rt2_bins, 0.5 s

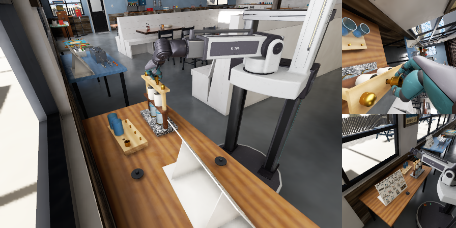R 456 -384 323, -48 -11 -87, 19 -98 3, 23, tips 15 29 121, 23 66 122, 6 66 122, -8 29 64, -17 31 56. Base. Camera 1076 343 683, -59 -60 -53, -69 72 -4

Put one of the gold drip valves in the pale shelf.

0 127 128 115 128 128 128 232 128 122 130 128 130 129 127 131 129 128 128 128 128 128 128 128 128 128
